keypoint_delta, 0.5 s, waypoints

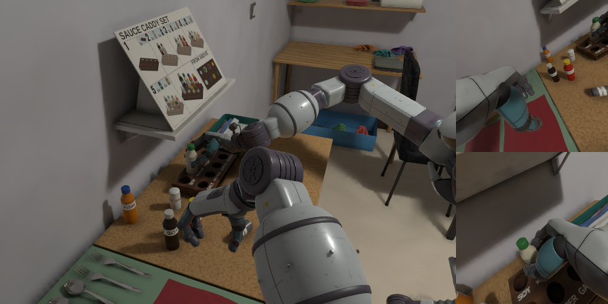R -129 678 1025, -75 57 -34, -41 -1 91, 35, tips 22 29 153, 30 84 155, 6 85 154. L -27 556 522, 0 100 0, 94 0 -35, 61, tips 21 -17 153, 30 -99 155, 6 -99 155. Base. Camera 768, 0 53 85, 100 0 0

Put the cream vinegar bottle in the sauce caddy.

R500504500495499514507500487t502520495i500485496m500494498 L500500500t500500500i500500500m500500500 B500500500
